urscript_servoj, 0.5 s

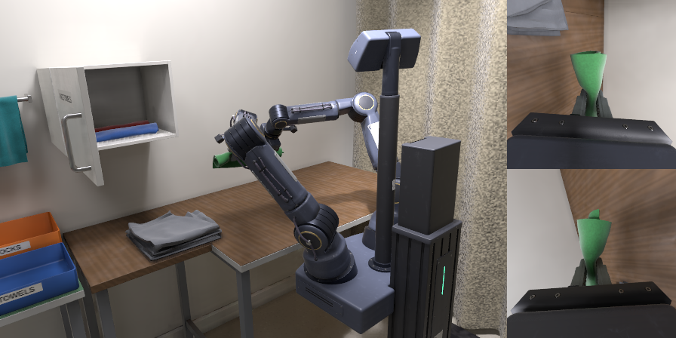R joints -23 35 33 79 -73 76 -11, 553 10 281, 68 -16 -72, -70 17 -69, 17. L joints 24 22 56 90 -56 50 -59, 583 142 282, 68 -15 -72, 70 -16 70, 17. Torso joints 398. Base. Camera -684 951 665, 78 -56 -28, -59 -80 -6
servoj([-0.4036, 0.6182, 0.5685, 1.3842, -1.2734, 1.3288, -0.1919]) # right
rq_move(216) # right
servoj([0.4147, 0.3820, 0.9733, 1.5699, -0.9825, 0.8683, -1.0320]) # left
rq_move(217) # left
set_torso([0.398])
set_base([0.000, 0.000, 0.0000])

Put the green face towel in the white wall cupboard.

servoj([-0.4067, 0.6167, 0.5654, 1.3801, -1.2724, 1.3288, -0.1966]) # right
rq_move(221) # right
servoj([0.4129, 0.3807, 0.9707, 1.5665, -0.9789, 0.8691, -1.0364]) # left
rq_move(221) # left
set_torso([0.449])
set_base([0.000, 0.000, -0.0002])
